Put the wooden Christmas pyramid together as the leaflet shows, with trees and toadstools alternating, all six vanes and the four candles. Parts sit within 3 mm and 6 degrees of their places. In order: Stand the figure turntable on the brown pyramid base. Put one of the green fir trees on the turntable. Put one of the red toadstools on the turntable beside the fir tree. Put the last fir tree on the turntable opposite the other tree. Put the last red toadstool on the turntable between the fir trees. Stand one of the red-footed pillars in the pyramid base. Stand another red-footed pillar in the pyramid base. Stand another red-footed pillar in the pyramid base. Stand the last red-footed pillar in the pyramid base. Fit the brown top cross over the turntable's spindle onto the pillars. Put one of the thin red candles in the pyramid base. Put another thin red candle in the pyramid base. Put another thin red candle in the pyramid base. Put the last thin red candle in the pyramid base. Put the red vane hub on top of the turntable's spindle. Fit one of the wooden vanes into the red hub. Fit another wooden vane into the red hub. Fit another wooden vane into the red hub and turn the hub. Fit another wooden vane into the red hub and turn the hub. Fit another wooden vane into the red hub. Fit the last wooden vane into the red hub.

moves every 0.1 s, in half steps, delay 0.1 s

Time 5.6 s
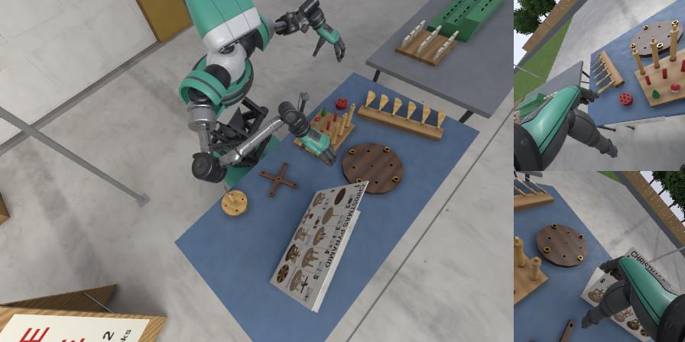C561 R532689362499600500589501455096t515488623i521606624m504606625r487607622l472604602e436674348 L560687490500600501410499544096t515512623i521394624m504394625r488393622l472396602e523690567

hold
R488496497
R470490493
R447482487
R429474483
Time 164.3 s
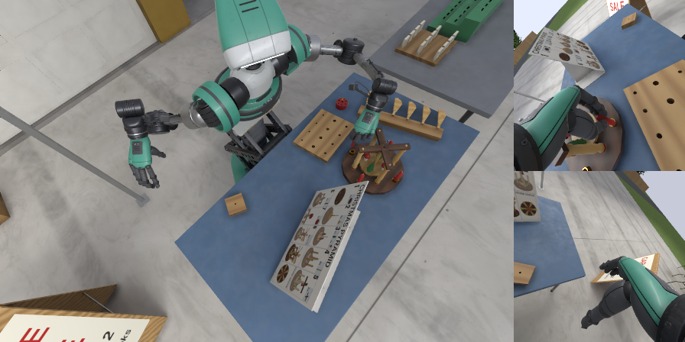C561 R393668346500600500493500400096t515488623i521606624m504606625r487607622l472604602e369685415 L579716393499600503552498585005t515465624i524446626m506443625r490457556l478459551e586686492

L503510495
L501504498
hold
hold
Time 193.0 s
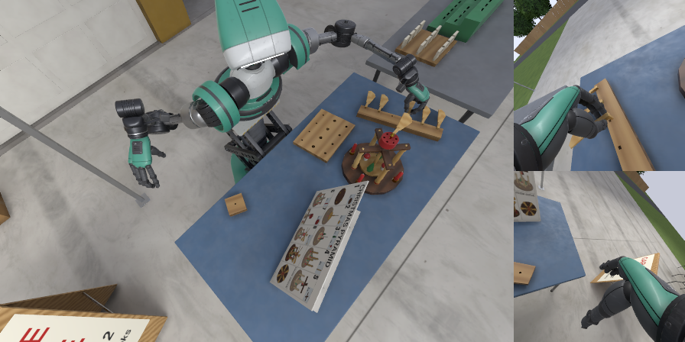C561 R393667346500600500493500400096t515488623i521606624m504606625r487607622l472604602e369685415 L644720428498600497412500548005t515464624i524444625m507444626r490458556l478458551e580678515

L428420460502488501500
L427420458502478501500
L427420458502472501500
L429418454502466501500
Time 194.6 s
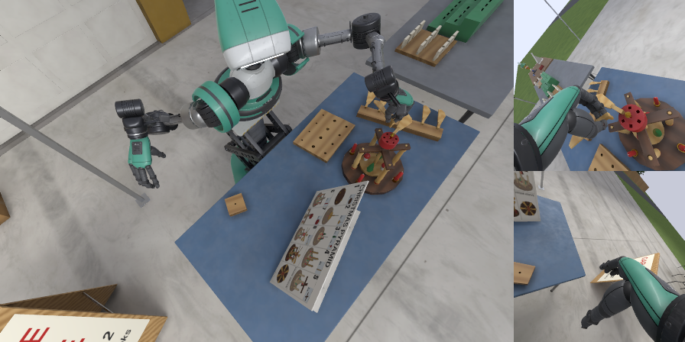C561 R393668346500600500493500400096t515488623i521606624m504606625r487607622l472604602e369686415 L598675383500600501403500475005t515464624i524444625m507444626r490457556l478458551e584642460

L497508492499498502500e493486492
Le496488500
hold
L498500499e496488500
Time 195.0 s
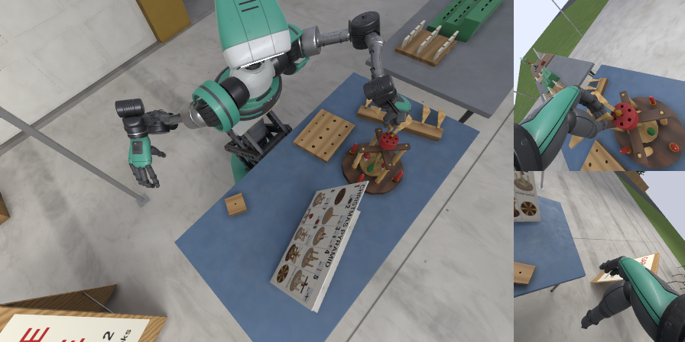C561 R393667346500600500493500400096t515488623i521606624m504606625r487607622l472604602e369685415 L596677380499600501404499472005t515464624i524444625m507444626r490457556l478458551e582639457

Le496488500
hold
hold
hold
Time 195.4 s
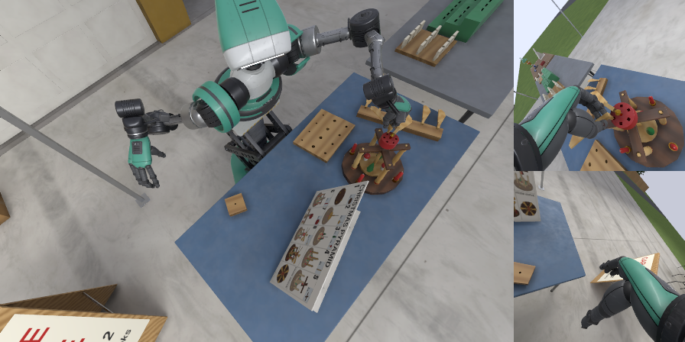C561 R393667346500600500493500400096t515488623i521606624m504606625r487607622l472604602e369686415 L596677380499600501404499472005t515464624i524444625m507444626r490457556l478458551e581638457

L500502500498502499500
L500504500496508498500e503496512
L500506500496512498500
L500506500e499486513
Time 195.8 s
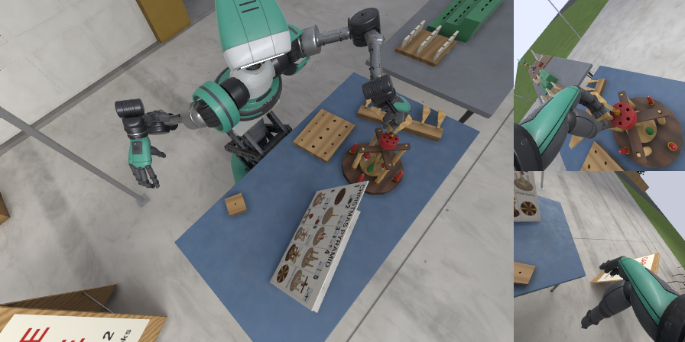C561 R393667346500600500493500400096t515488623i521606624m504606625r487607622l472604602e369686415 L596678380499600499403499476005t515464624i524444625m507444626r490457556l478458551e582638458

L500510500e497490505
L500508500
L500512500
L500512500
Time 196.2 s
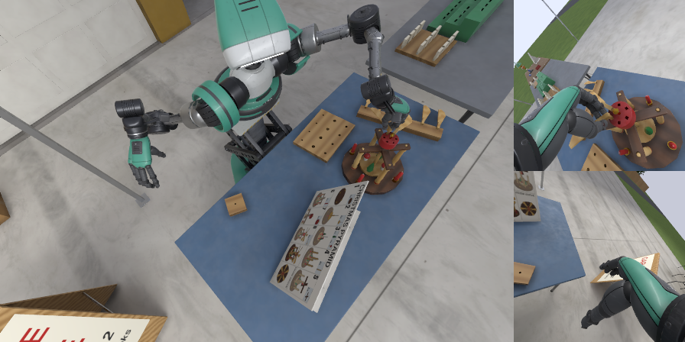C561 R393668346500600500493500400096t515488623i521606624m504606625r487607622l472604602e369685415 L596680380500600499402499478005t515464624i524444625m507444626r490457556l478458551e582636460

L500512500
L500510500
L500512500
L500510500
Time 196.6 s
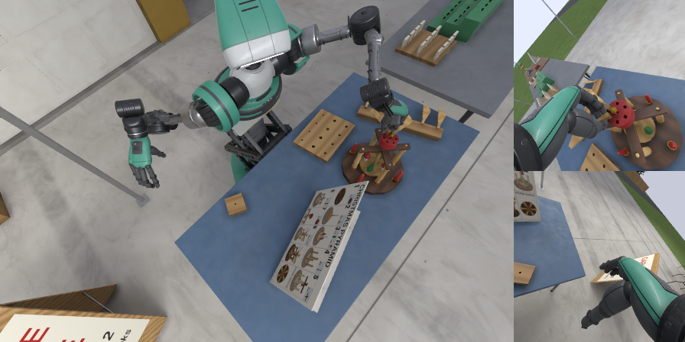C561 R393668346500600500493500400096t515488623i521606624m504606625r487607622l472604602e369685415 L596682380499600499402499478005t515464624i524444625m507444626r490457556l478458551e582637460

L500508500t500485495
L500504500
hold
hold
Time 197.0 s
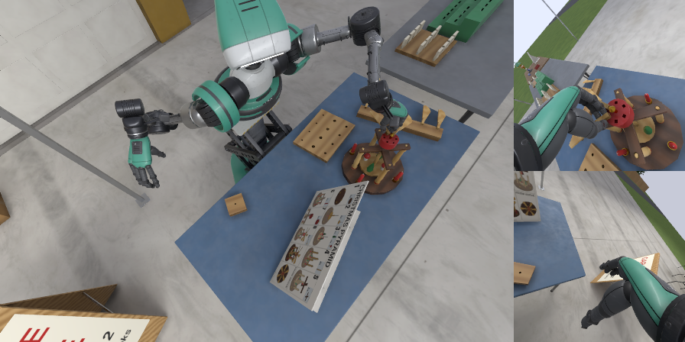C561 R393668346500600500493500400096t515488623i521606624m504606625r487607622l472604602e369685415 L596684380500600499402499478005t515464624i524444625m507444626r490457556l478458551e582638460

L500500500500502500500t500487496m499506497
Lt500495499i499502500m500503499
L500500500500502500500t500501500i500499500m501500500
Lt500501500i500499500m500499500
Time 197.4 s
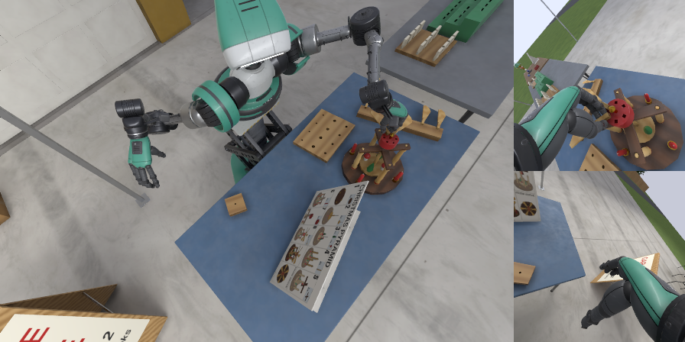C561 R393667346500600500493500400096t515488623i521606624m504606625r487607622l472604602e369685415 L596684380500600499402499479007t515465625i524443626m507444626r490457556l478458551e582638460

Lt500501500i500498500m500498500
Lt500502500i500497500m500498500
Lt500504500i500495500m500495500
Lt500503500i500494500m500495500r500501502l500501501
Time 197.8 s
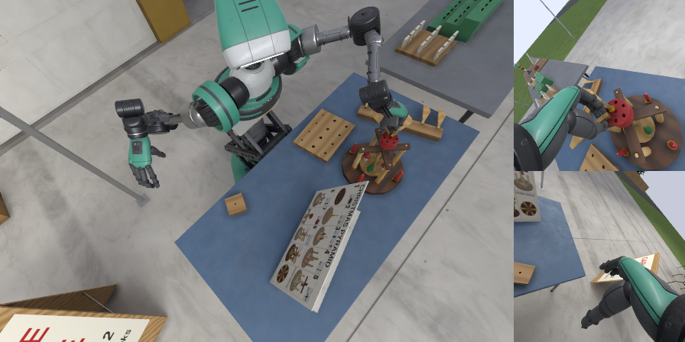C561 R393668346500600500493500400096t515488623i521606624m504606625r487607622l472604602e369685415 L596684380500600499402499479013t514468625i524440625m507440626r490457556l478458551e582638460

Li500495500m499496500r500502506l501502505
Lm499499499r500502504l500501504
Li500498500r500501506l501501506
Lr500501505
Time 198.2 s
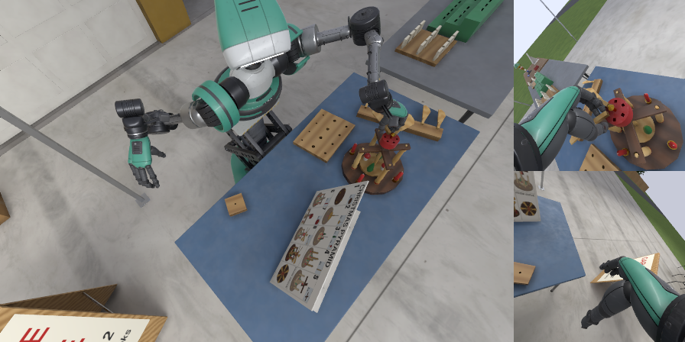C561 R393668346500600500493500400096t515488623i521606624m504606625r487607622l472604602e369685415 L596684380500600499402499479018t514470625i524435625m506437625r490459560l478460555e582638460

L501490503t501504500i500494500m500495500r500501505l501501504
L501476507500502500500r500500502
L507472528498506499500i500497500
L515488562498512499500i500501500m500499500
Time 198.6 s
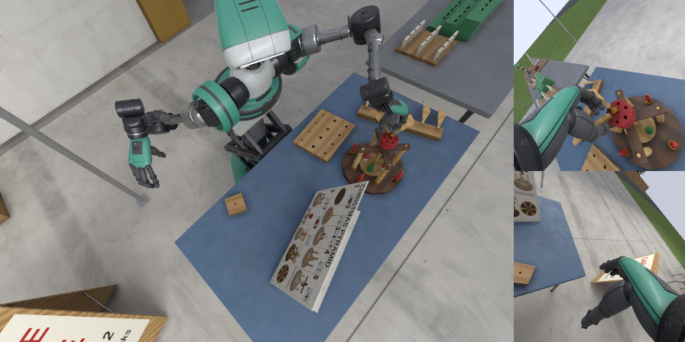C561 R393668346500600500493500400096t515488623i521606624m504606625r487607622l472604602e369685415 L597680381500600499402499481027t515473625i524430625m506433625r490460566l479461560e583637462

L525506593500516500500i500503500e521508607
L529522608500522500500
L532532612500524500500
L534542608500526500500
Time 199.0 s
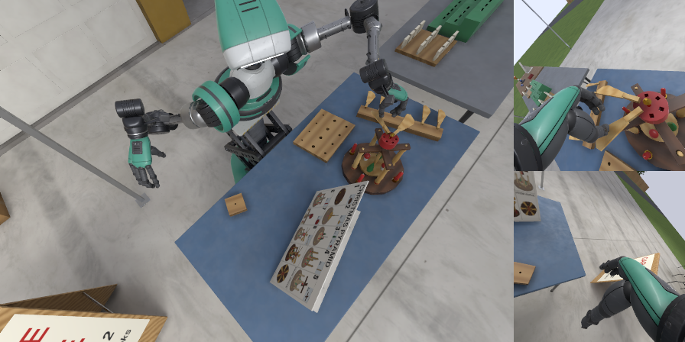C561 R393667346500600500493500400096t515488623i521606624m504606625r487607622l472604602e369686415 L602684401500600498400500495026t515473625i524433625m506432625r490460566l479461560e587641486

L536550603500528500500
L539560597500530500500
L541568594500530500500
L541574587500528500500
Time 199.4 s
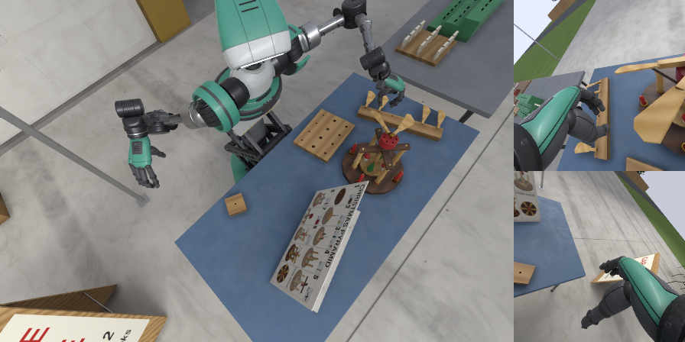C561 R393668346500600500493500400096t515488623i521606624m504606625r487607622l472604602e369686415 L609694419499600498401500512026t515473625i524433625m506432625r490460566l479461560e585651506

L541578583498528499500
L541580578498528499500
L541582578498528499500
L542584576498526499500
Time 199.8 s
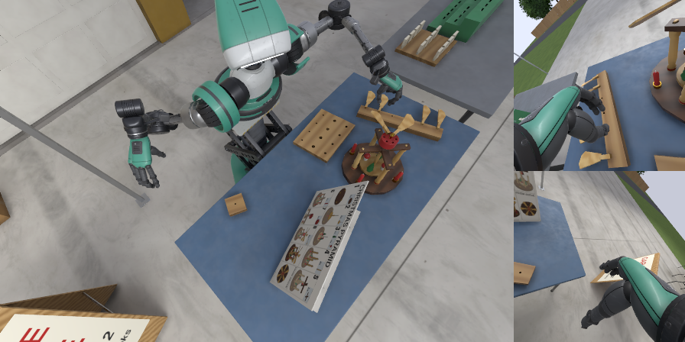C561 R393667346500600500493500400096t515488623i521606624m504606625r487607622l472604602e369686415 L617709435499600497405500532026t515473625i524433625m506432625r490460566l479461560e574663527

L536584565498522499500e449532545
L527582547498518499500e469522525
L516566527498512499500e483512512
L509542515500506500500e493504506
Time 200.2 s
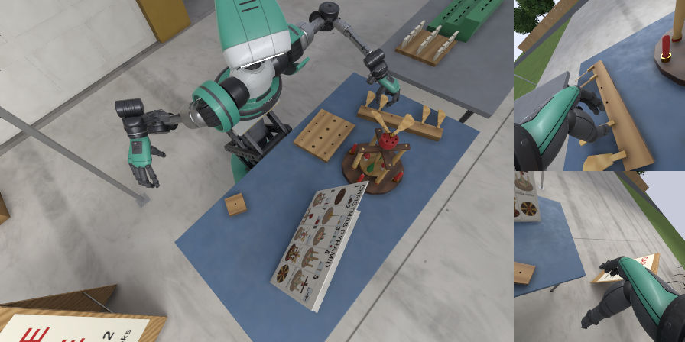C561 R393667346500600500493500400096t515488623i521606624m504606625r487607622l472604602e369685415 L623726447498600497411500546026t515473625i524433625m506433625r490460566l479461560e564669536

hold
L500502500
L500500500500500500500
hold
hold
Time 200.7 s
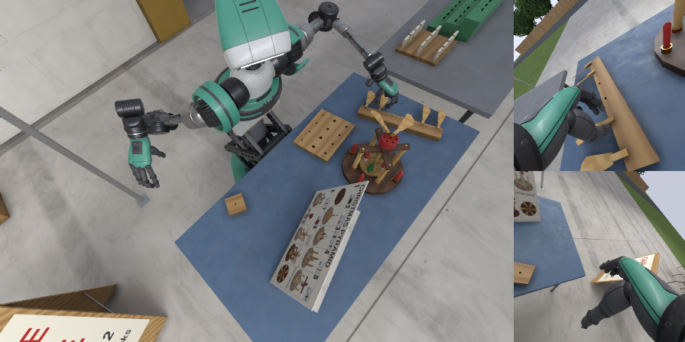C561 R393667346500600500493500400096t515488623i521606624m504606625r487607622l472604602e369686415 L624730449498600497412500547026t515473625i524433625m506433625r490460566l479461560e563670537

hold
L500510500t500494500i500504500m500505500
L499522502499502502500
L499530502t500494499i500505500m500505500
L499528502t500494499i500505500m500505500
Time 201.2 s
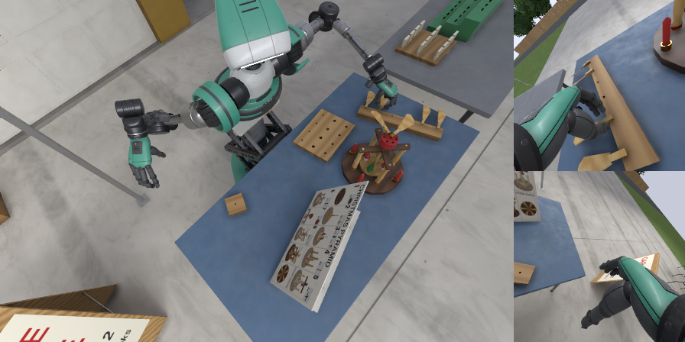C561 R393668346500600500493500400096t515488623i521606624m504606625r487607622l472604602e369686415 L624733449497600496412500548017t515468625i524436625m506437625r490460566l479461560e564670537

L500518500i500505500m500505500
Li500505500m500505500
L500500500t500502500i500505500m500505500
Li500505500m500501500
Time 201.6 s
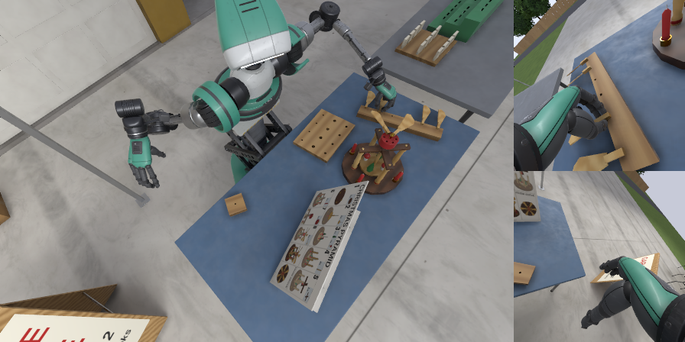C561 R393667346500600500493500400096t515488623i521606624m504606625r487607622l472604602e369686415 L624736449497600496412500548008t515465624i524442626m506442626r490460566l479461560e564669536

Lt500496499i500501499m500501499
Lt500489497i499502498m500503498r500500498l500500498
Lt501484495i499504498m500506497r500500497
Li499505498r500500497l501500497
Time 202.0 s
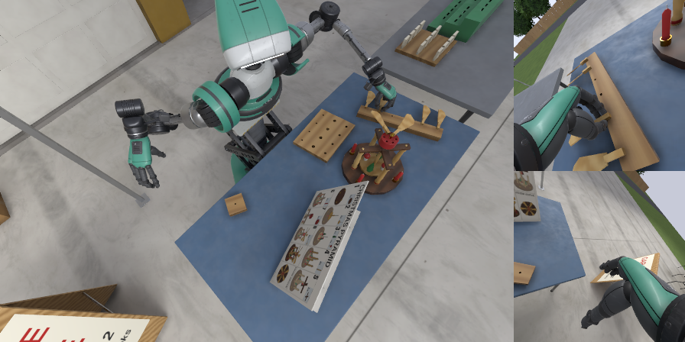C561 R393668346500600500493500400096t515488623i521606624m504606625r487607622l472604602e369686415 L624736449497600496412500548006t515464624i524443625m506443625r490460565l479461558e564669536

Lt501487496i499506498m499507497r500500497
Lt501488496r500500497l501499497
Lr500500497
L500492500r500499497l500500498
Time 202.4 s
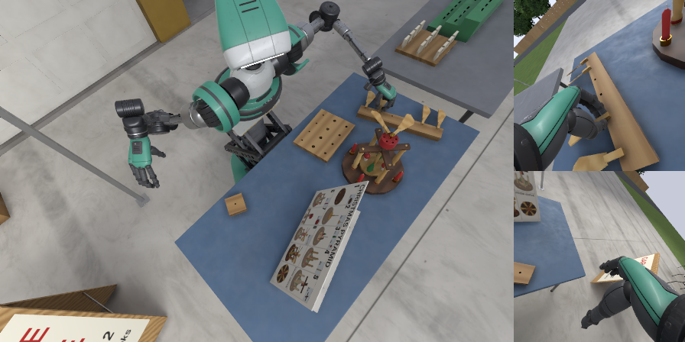C561 R393668346500600500493500400096t515488623i521606624m504606625r487607622l472604602e369686415 L624736449497600496412500548005t515464624i524443625m506443625r490460560l479460555e564669536

L500478500r500499497l500500498
L500466500500502500500
L500458500500504500500
L499444493501510498500r500499498l500499499
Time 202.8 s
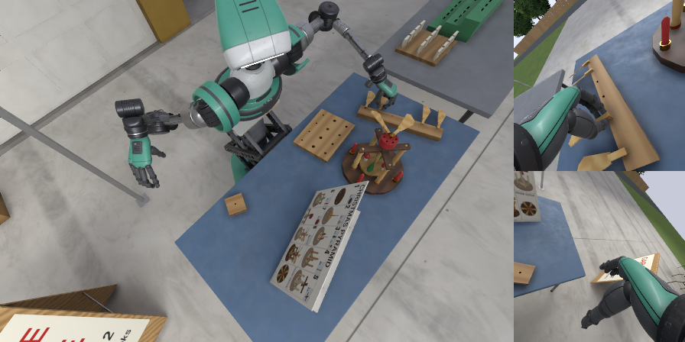C561 R393667346500600500493500400096t515488623i521606624m504606625r487607622l472604602e369686415 L624731449497600496413500549005t515464624i524443625m506443625r490459558l479460553e564669537

L496424480501522498500
L491408463501536498500
L488404448501544498500r500499499l500499499
L485408438502548496500
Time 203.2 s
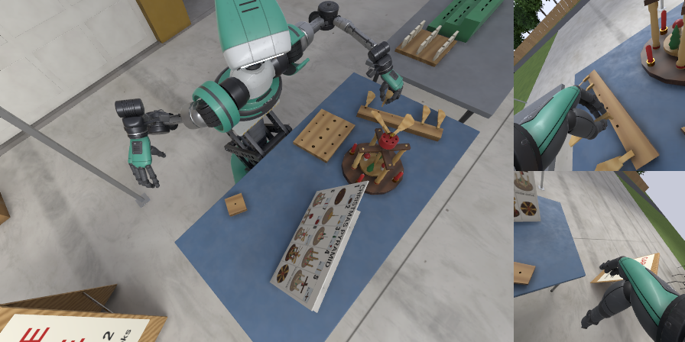C561 R393667346500600500493500400096t515488623i521606624m504606625r487607622l472604602e369686415 L623716444498600497423501564005t515464624i524443625m506443625r490458556l478459552e564669537

L483414431500552496500
L481418425499554497500
L482420424499554497500
L481422421499554497500
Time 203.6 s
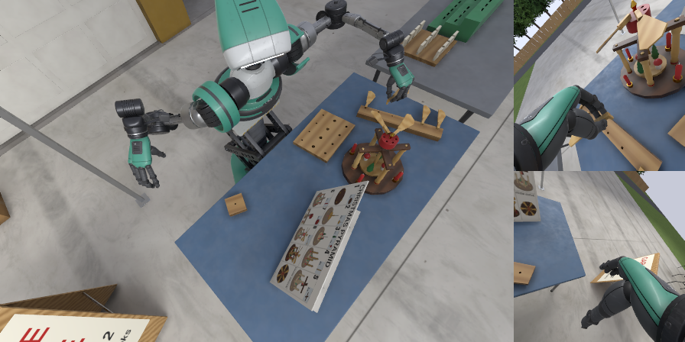C561 R393667346500600500493500400096t515488623i521606624m504606625r487607622l472604602e369686415 L619699430499600498450502587005t515464624i524443625m506443625r490457556l478458551e572664529

Re498500499 L481424421497556497500e544452434
L481428416497556497500e539448425
L482430415497554497500e535444419
L480444409499552497500e533454409
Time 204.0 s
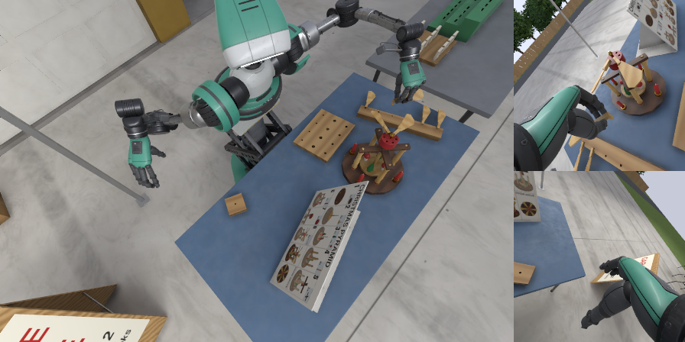C561 R393668346500600500493500400096t515488623i521606624m504606625r487607622l472604602e369686414 L615682411500600497491503600005t515464624i524443625m506443625r490457556l478458551e582653512

L479450402497550497500
L476466399496546498500
L473474395496544498500
L474484393496534498500
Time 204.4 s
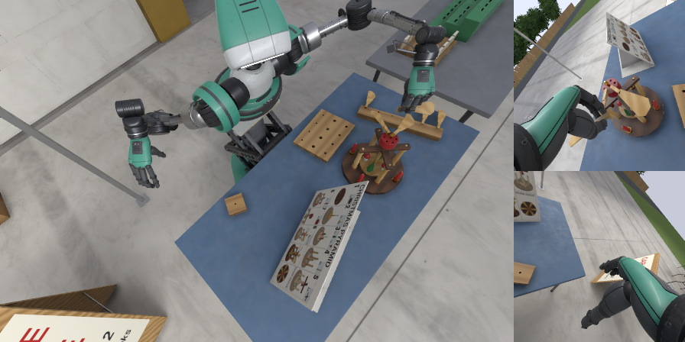C561 R393667346500600500493500400096t515488623i521606624m504606625r487607622l472604602e369686414 L611674391500600495524505597005t515464624i524443625m506443625r490457556l478458551e587646491

L473494391498518499500
L475508407500506500500e495488414
L481520432
L490522460
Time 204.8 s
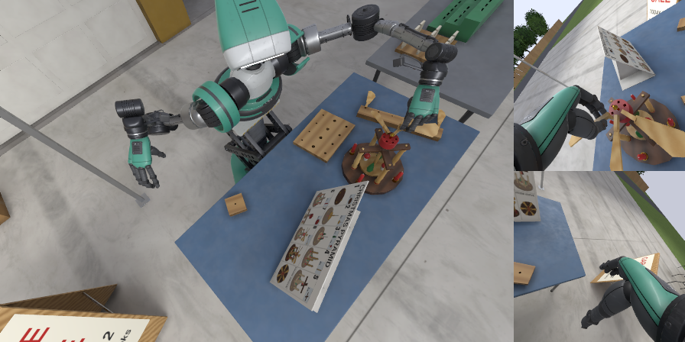C561 R393668346500600500493500400096t515488623i521606624m504606625r487607622l472604602e369686414 L606675373500600495533505594005t515464624i524443625m506443625r490457556l478458551e588644475

L498518481
L501508494
L501502498
L498500499498500499500
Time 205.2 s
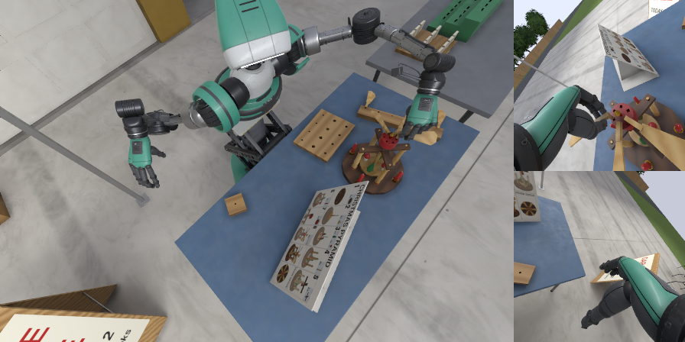C561 R393667346500600500493500400096t515488623i521606624m504606625r487607622l472604602e369686414 L605678369500600495533505594005t515464624i524443625m506443625r490457556l478458551e587645471

hold
hold
hold
L502502501501500503500
L504506500504502506500
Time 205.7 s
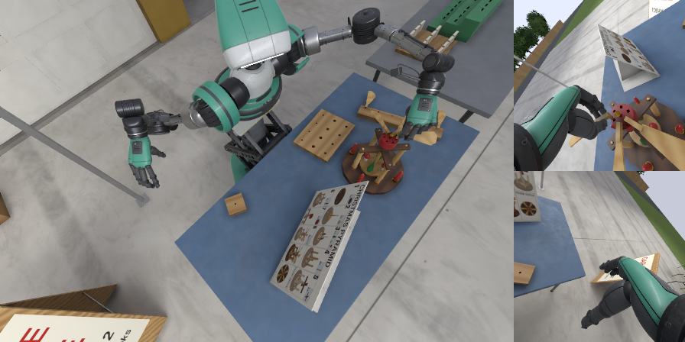C561 R393668346500600500493500400096t515488623i521606624m504606625r487607622l472604602e369686414 L605678369500600494533506594005t515464624i524443625m506443625r490457556l478458551e587645471

L505510498505504509500
L503510497504504506500
L500508500
L499508502
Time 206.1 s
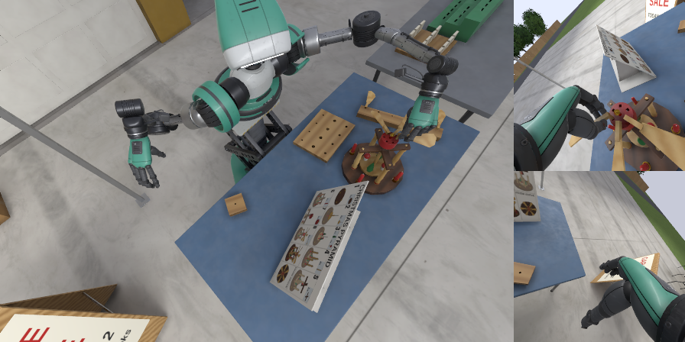C561 R393668346500600500493500400096t515488623i521606624m504606625r487607622l472604602e369686414 L606680369496600497535505594005t515464624i524443625m506443625r490457556l478458551e587646468

L499510502
L500512500
L500512500
L500512500
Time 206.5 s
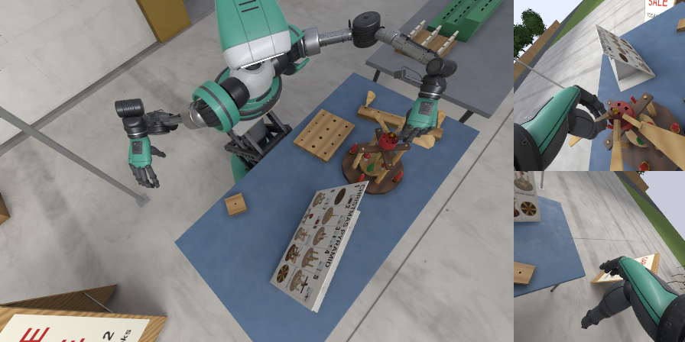C561 R393667346500600500493500400096t515488623i521606624m504606625r487607622l472604602e369686414 L606681369496600497535505594005t515464624i524443625m506443625r490457556l478458551e587647468

L500512500
L498510499
L500508500
L500504500
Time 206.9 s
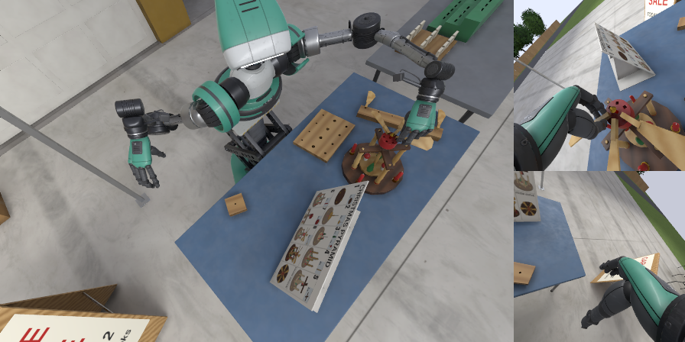C561 R393667346500600500493500400096t515488623i521606624m504606625r487607622l472604602e369686414 L606684369496600497535505594005t515464624i524443625m506443625r490457556l478458551e588648469

hold
hold
L501500503500490500500
L502500505500480500500
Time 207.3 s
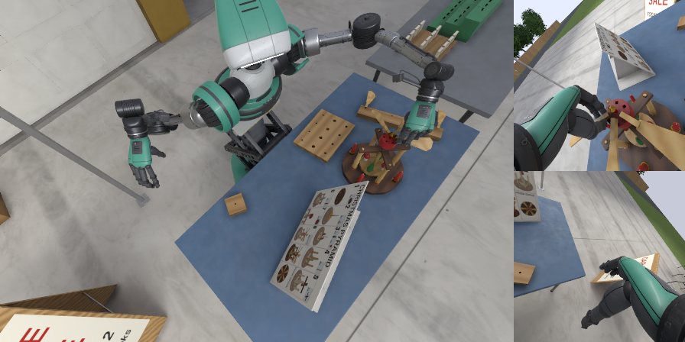C561 R393668346500600500493500400096t515488623i521606624m504606625r487607622l472604602e369686414 L606684369496600497535505594005t515464624i524443625m506443625r490457556l478458551e588648469

L502500510500470500500e500484538
L501500512500466500500
L500500513500462500500
L501500512500460500500
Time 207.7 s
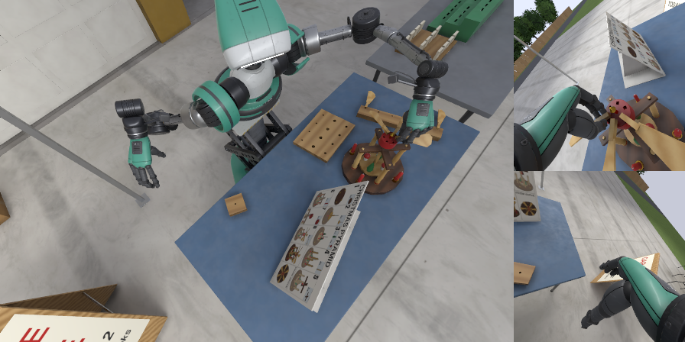C561 R393667346500600500493500400096t515488623i521606624m504606625r487607622l472604602e369686414 L606684371496600496517505598005t515464624i524443625m506443625r490457556l478458551e588646475

L499500511500460500500
L499500511500462500500t500488496i498507497
L499500513498462499500e493476525
L497500512500460500500
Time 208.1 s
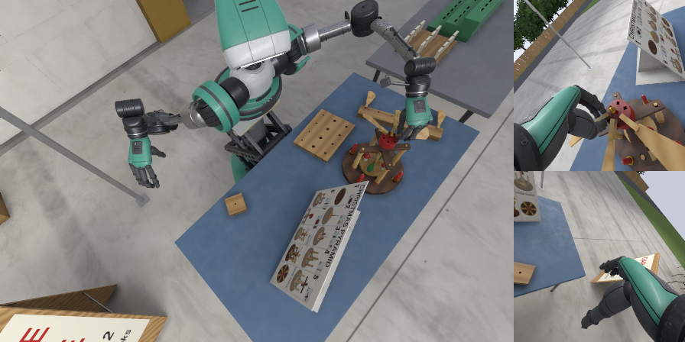C561 R393668346500600500493500400096t515488623i521606624m504606625r487607622l472604602e369686414 L606684373498600495490505599005t515464624i524443625m506443625r490457556l478458551e587643481

L497500512500460500500
L495500511500462500500
L495500511500462500500
L493502510500460500500
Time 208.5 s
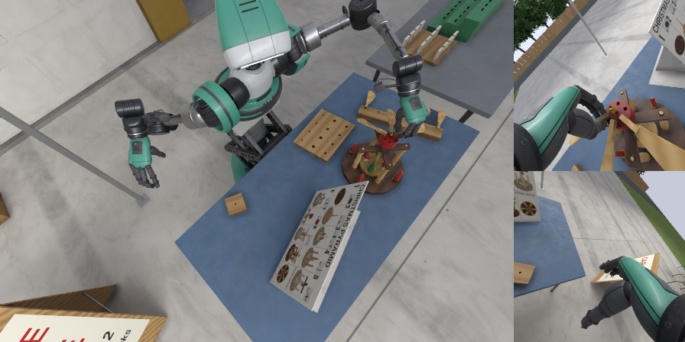C561 R393667346500600500493500400096t515488623i521606624m504606625r487607622l472604602e369686414 L606684375500600494464505593005t515464624i523443625m506443625r490457556l478458551e586638485

L493502510500460500500
L491502509502462501500e490474493
L492502507502466501500
L493502506502474501500
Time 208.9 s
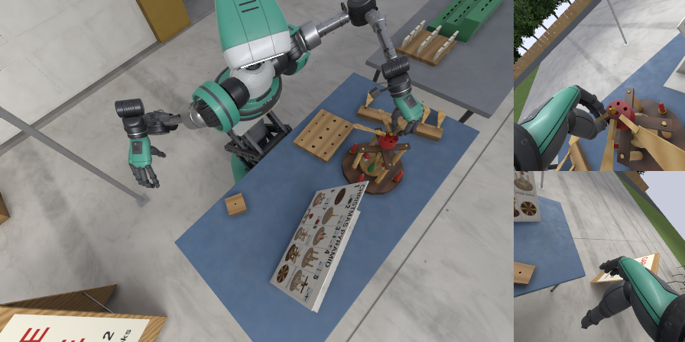C561 R393667346500600500493500400096t515488623i521606624m504606625r487607622l472604602e369686414 L604684377501600494437505578005t514464624i523444625m506443625r490457556l478458551e584633485

L497502503500484500500
hold
hold
hold
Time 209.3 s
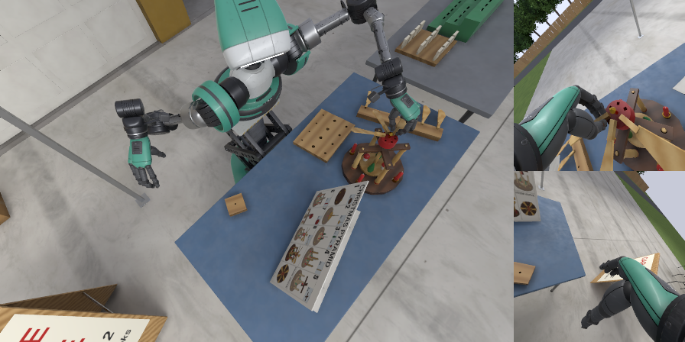C561 R393668346500600500493500400096t515488623i521606624m504606625r487607622l472604602e369686414 L604684378502600494430506571005t514464624i523444625m506443625r490457556l478458551e583632484

hold
L500502500501508498500
L500502500497520497500
L500502500495522496500t502488496i499506498m500507496
hold
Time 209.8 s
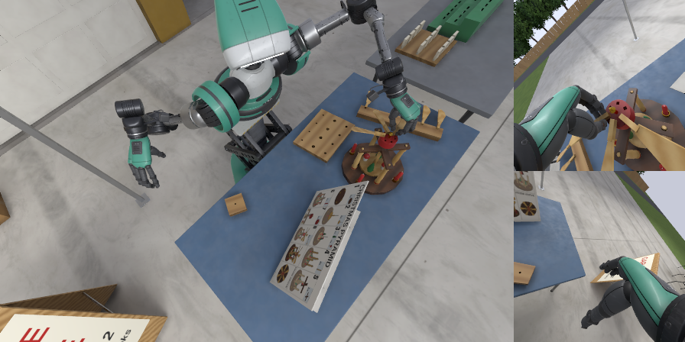C561 R393668346500600500493500400096t515488623i521606624m504606625r487607622l472604602e369686414 L604684378503600493436508576005t515464624i523443625m506443625r490457556l478458551e584633485

L500502500498506499500
L501502498
hold
hold
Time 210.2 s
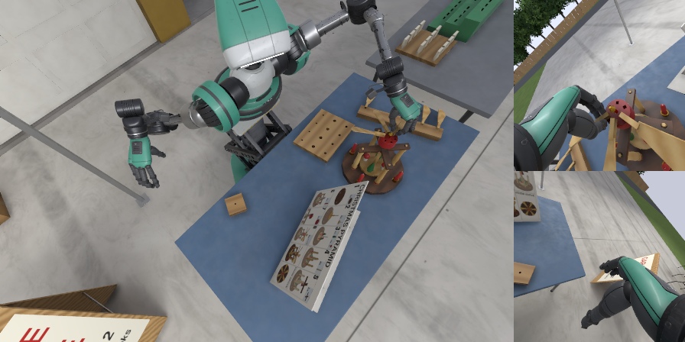C561 R393668346500600500493500400096t515488623i521606624m504606625r487607622l472604602e369686414 L604684378504600491439509578005t515464624i523443625m506444625r490457556l478458551e584634487

hold
L501502498502508501500
L501504498502516501500
L503504499501516503500
hold
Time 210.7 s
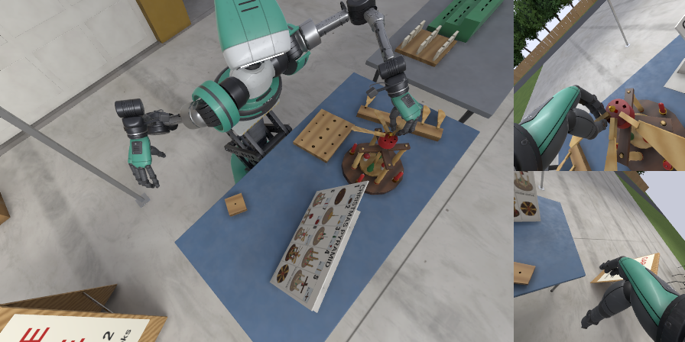C561 R393668346500600500493500400096t515488623i521606624m504606625r487607622l472604602e369686414 L604684378503600492444509582005t515464624i523443625m506444625r490457556l478458551e584635487

hold
hold
L500500500500500500500
hold
hold
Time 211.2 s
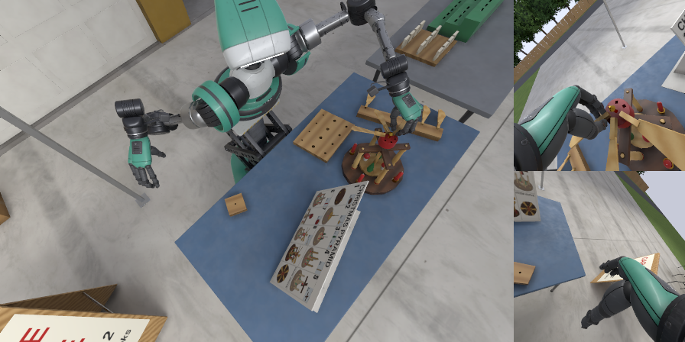C561 R393668346500600500493500400096t515488623i521606624m504606625r487607622l472604602e369686414 L604684378502600492445508583005t516464624i523443625m506444625r490457556l478458551e585636487

hold
L500500500
Lt500488496m500506497
hold
hold
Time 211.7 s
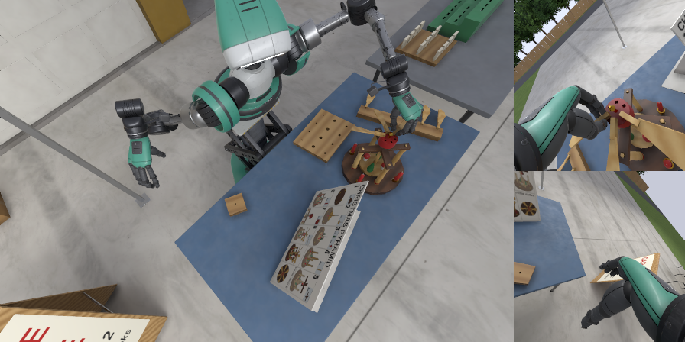C561 R393668346500600500493500400096t515488623i521606624m504606625r487607622l472604602e369686414 L604684378502600492445508583005t515464624i523443625m507444625r490457556l478458551e585636488

hold
L500502500500502500500t500494498i500503499m499503499
L500504500500504500500t501500500i500501500m499500500
Lt500501500i500499500m500499500
Lt500501500i500498500m501498500
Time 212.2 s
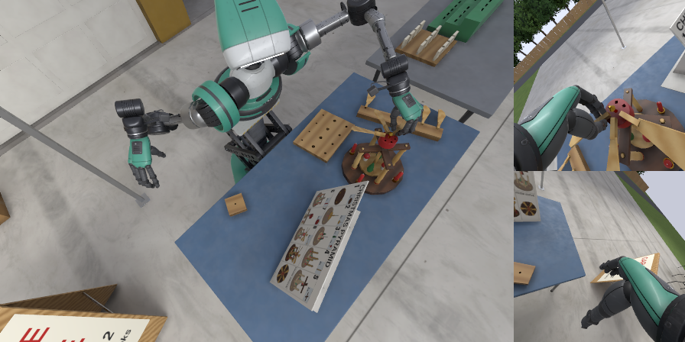C561 R393667346500600500493500400096t515488623i521606624m504606625r487607622l472604602e369686414 L604684378502600491447508584007t516465624i523443625m506443625r490457556l478458551e585636488

Lt500502500i500497500m501498500
Lt500503500i500497500m500497500
Lt500505500i500493500m500494500r500500503l500501503
Li500493501r500501504
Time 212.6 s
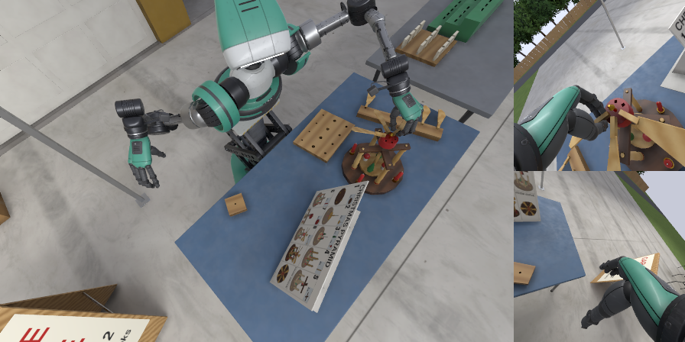C561 R393668346500600500493500400096t515488623i521606624m504606625r487607622l472604602e369686414 L604685378502600491447508584011t516467624i523440625m507440625r490457556l478458551e585636488

Li500493501r500502507l501502506
Li501495501
Lm499500500r500500503l500500503
Lr500500502l500500502
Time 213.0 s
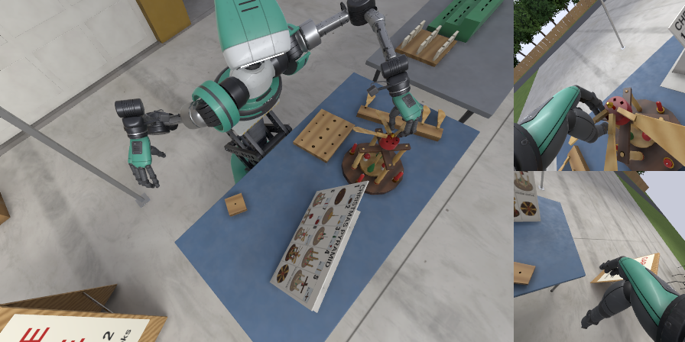C561 R393667346500600500493500400096t515488623i521606624m504606625r487607622l472604602e369686414 L604685378502600491447508584021t515471624i523434625m507435625r490459563l479461557e585636488

Lr500500502
Lt500502500i500497500m500499500
L504490502t500503500i500496500m500497500r500500502l501500501
L505472504
